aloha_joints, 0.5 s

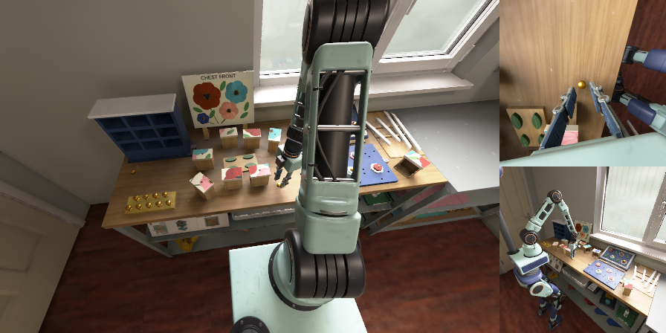R joints 8 39 -7 124 24 23 33, 397 -68 48, -4 10 -99, -94 -35 0, 34. Torso joints 374. Base. Head -8 54. Camera -7 125 740, 58 -8 -81, -14 -99 0
[0.134, 0.672, -0.127, 2.163, 0.425, 0.403, 0.582, 0.24, 0.374, 0.000, 0.000, 0.000, -0.136, 0.943]

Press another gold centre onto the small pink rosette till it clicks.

[0.153, 0.712, -0.105, 2.153, 0.438, 0.370, 0.565, 0.24, 0.374, 0.000, 0.000, 0.000, -0.135, 0.943]
